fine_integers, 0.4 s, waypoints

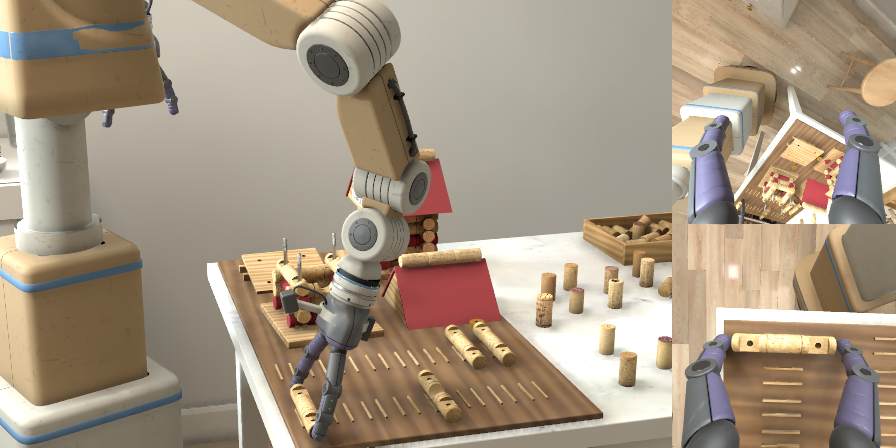R 131 -451 29, -35 15 -93, 40 92 0, 126, tips 0 -72 146, 0 71 147. L 299 301 270, 0 0 -100, 98 17 0, 126, tips 0 75 146, 0 -74 147. Base. Camera -611 -1517 658, 57 77 -29, 80 -60 -1
13139,-45102,2937,-5623,-26996,-1072,12589,0,-7155,14638,0,7094,14689,29853,30051,27026,20172,24072,3,12610,0,7455,14602,0,-7401,14657,0,0,0

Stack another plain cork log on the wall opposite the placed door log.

13123,-45138,2594,-5622,-27025,-1051,10234,0,-6058,14791,0,5631,14893,29839,30055,27030,20171,24072,3,12610,0,7455,14602,0,-7401,14657,-3,-4,-2
